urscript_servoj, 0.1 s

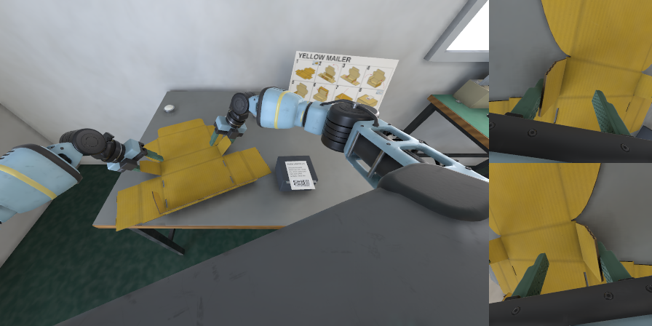R joints 98 24 -86 60 99 -58 29, 651 -108 52, 14 47 -87, 3 -88 -47, 67. L joints 94 33 -80 68 93 -60 33, 639 160 53, 18 -45 -87, 3 -88 46, 67. Torso joints 436. Base. Head -21 52. Camera 167 -27 539, 57 -22 -79, -36 -93 0
servoj([1.7066, 0.4205, -1.5006, 1.0429, 1.7327, -1.0165, 0.5049]) # right
rq_move(100) # right
servoj([1.6406, 0.5674, -1.3972, 1.1905, 1.6263, -1.0414, 0.5835]) # left
rq_move(100) # left
set_torso([0.436])
set_base([0.000, 0.000, 0.0000])
set_head([-0.3720, 0.9131])

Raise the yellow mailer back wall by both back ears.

servoj([1.7365, 0.3542, -1.4879, 0.9721, 1.7644, -1.1045, 0.4869]) # right
rq_move(131) # right
servoj([1.6746, 0.5099, -1.3863, 1.1360, 1.6592, -1.1188, 0.5774]) # left
rq_move(130) # left
set_base([0.000, 0.000, -0.0001])
